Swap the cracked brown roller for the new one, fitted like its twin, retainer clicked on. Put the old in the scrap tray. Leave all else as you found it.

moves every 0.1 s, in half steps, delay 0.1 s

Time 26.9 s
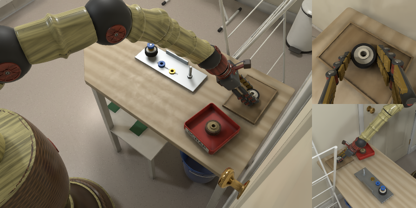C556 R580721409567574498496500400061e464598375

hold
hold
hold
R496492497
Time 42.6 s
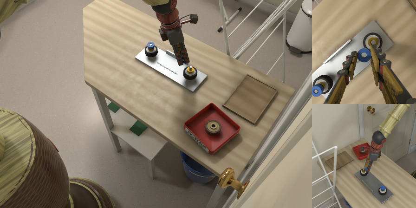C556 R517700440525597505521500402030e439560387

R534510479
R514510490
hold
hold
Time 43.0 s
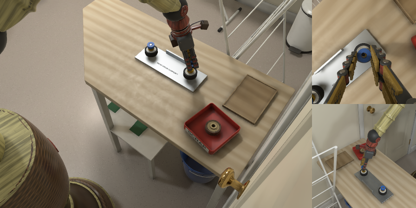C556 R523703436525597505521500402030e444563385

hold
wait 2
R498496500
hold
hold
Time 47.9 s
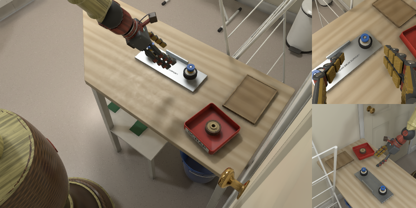C556 R499686431561578514522501403090e414548375

hold
hold
hold
R499496494
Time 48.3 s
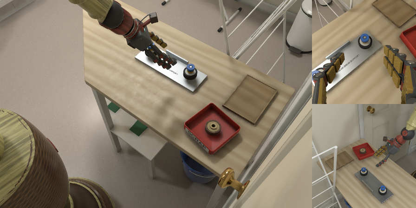C556 R499686431560578514522501403090e414548375

R499496494
hold
hold
hold
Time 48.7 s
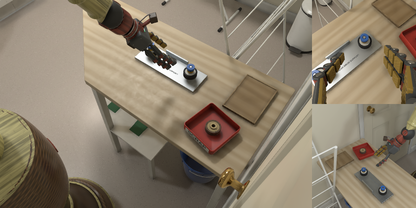C556 R499686431560578514522501403090e414547375

hold
hold
hold
hold
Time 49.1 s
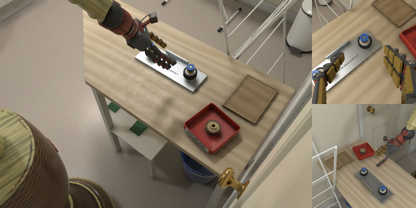C556 R499686431560578514522501403090e414547375

hold
hold
hold
hold
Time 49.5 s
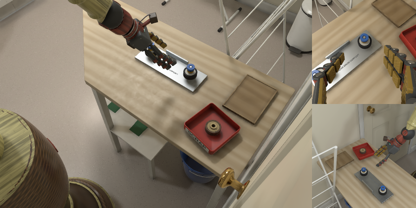C556 R499686431560578514522501403090e414547375

done
